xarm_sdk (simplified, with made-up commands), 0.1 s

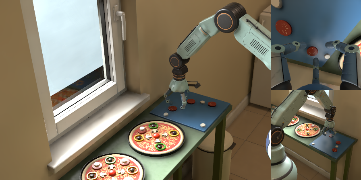R 530 -113 52, 1 0 -100, 26 96 0, 58, tips 0 -37 138, 32 19 139, -32 18 139. Base. Camera -81 1436 1097, 42 -76 -50, -89 -46 -5
arm.set_servo_cartesian([530.1, -112.6, 51.8, 180.0, 0.6, 164.7])
arm.set_gripper_position(346)
arm.move_thumb(0.0, -36.7, 138.3)
arm.move_index(31.9, 18.8, 138.8)
arm.move_middle(-32.1, 18.4, 138.6)
base.move(0.0, 0.0, 0.0)

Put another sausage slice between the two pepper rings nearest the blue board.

arm.set_servo_cartesian([514.7, -170.4, 50.8, 180.3, 0.5, 164.7])
arm.set_gripper_position(345)
arm.move_thumb(0.0, -36.7, 139.1)
arm.move_index(31.7, 18.8, 138.8)
arm.move_middle(-32.9, 18.6, 138.4)
base.move(0.0, -0.2, 0.0)
